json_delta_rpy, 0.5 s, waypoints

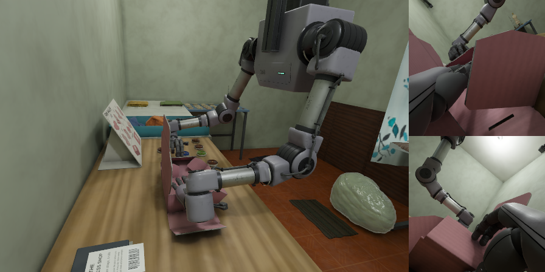R 395 -161 854, 4 82 -57, 2 57 82, 48, tips 14 15 124, 23 78 125, 5 78 125, -11 40 66, -27 38 60. L 396 82 779, -5 -46 -89, -2 89 -46, 29, tips 55 -104 74, 30 -143 97, 5 -153 102, -20 -145 97, -44 -122 85. Base. Camera 564 726 1256, -29 -91 -31, -96 29 6

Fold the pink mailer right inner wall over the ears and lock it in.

{"right": {"position": {"x": -0.1, "y": 41.8, "z": 20.0}, "rotation": {"roll": -7.3, "pitch": 0.5, "yaw": 0.0}, "grip": 0.35, "thumb": {"thumb_x": 1.3, "thumb_y": 5.6, "thumb_z": -0.4}, "index": {"index_x": 0.0, "index_y": -3.0, "index_z": 0.0}, "middle": {"middle_x": 0.0, "middle_y": -2.6, "middle_z": -0.3}, "ring": {"ring_x": -0.1, "ring_y": 0.1, "ring_z": -0.5}, "little": {"little_x": -0.2, "little_y": -0.2, "little_z": -0.6}}, "left": {"position": {"x": -3.7, "y": 0.7, "z": -4.4}, "rotation": {"roll": -0.5, "pitch": 1.2, "yaw": 0.1}, "grip": 0.32, "thumb": {"thumb_x": 1.0, "thumb_y": 0.0, "thumb_z": 0.0}, "index": {"index_x": -0.1, "index_y": -0.4, "index_z": -0.6}, "ring": {"ring_x": -0.1, "ring_y": 0.3, "ring_z": 0.2}, "little": {"little_x": -0.3, "little_y": 0.0, "little_z": 0.0}}, "base": {"forward": 0.2, "left": -0.9, "turn_left": 0.0}}
